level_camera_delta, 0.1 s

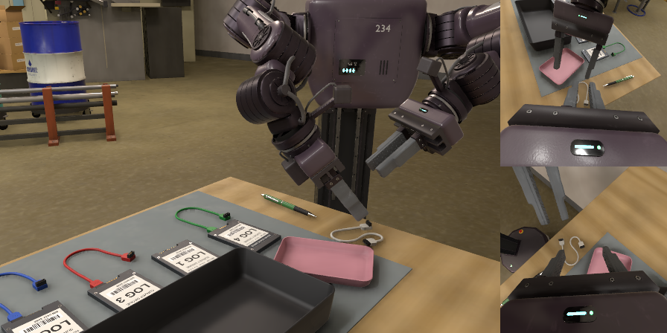R 153 288 667, 62 78 7, 12 -2 -99, 72. L 208 247 715, -75 63 -22, -33 -6 94, 20. Camera 1222, 0 33 94, 100 0 0

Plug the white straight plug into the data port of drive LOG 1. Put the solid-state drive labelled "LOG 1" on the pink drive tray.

R460500487501519503508 L492539476499497501500
